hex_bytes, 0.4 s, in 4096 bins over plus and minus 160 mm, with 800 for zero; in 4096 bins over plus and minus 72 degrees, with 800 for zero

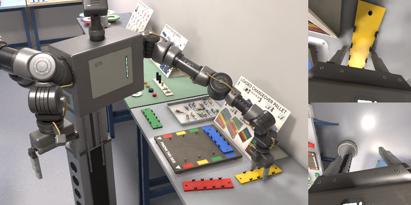R -280 646 800, 0 100 0, -72 0 -69, 110. L 467 1089 1278, 0 100 0, 36 0 -93, 74. Base. Camera 1107, -1 49 87, 100 1 0

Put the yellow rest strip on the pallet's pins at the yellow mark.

8008008008008008000007F97FA82280080080052C800800800
